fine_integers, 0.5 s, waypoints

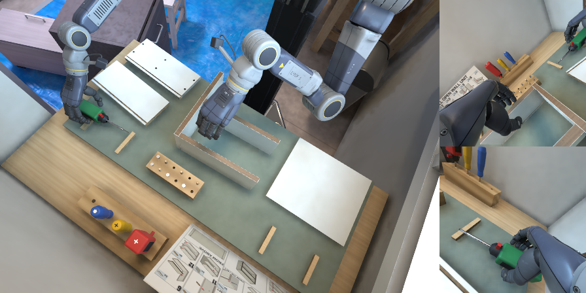R 619 -351 70, 0 21 -98, 100 10 2, 57, tips 15 11 124, 21 82 126, 4 83 125, -13 83 122, -28 86 109. L 485 27 212, 8 -1 -100, -98 17 -8, 34, tips 15 -22 124, 21 -71 125, 4 -71 125, -12 -71 121, -27 -73 109. Base. Camera 751 179 840, -33 -14 -93, -55 83 7
61946,-35127,6972,-20075,-22191,-2313,5694,1485,1075,12404,2090,8234,12563,416,8305,12519,-1274,8324,12160,-2788,8587,10936,48502,2686,21169,-19852,23565,-929,3352,1466,-2221,12386,2059,-7059,12538,401,-7085,12519,-1217,-7143,12131,-2743,-7331,10902,0,0,0

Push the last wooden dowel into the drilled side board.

59798,-32194,14956,-20074,-22179,-2322,5703,1495,1000,12408,2095,8254,12564,421,8312,12514,-1271,8344,12162,-2781,8546,10911,48473,2685,21185,-19852,23566,-927,3384,1482,-2227,12388,2048,-7139,12532,422,-7049,12520,-1214,-7137,12134,-2750,-7345,10902,4,-16,-1
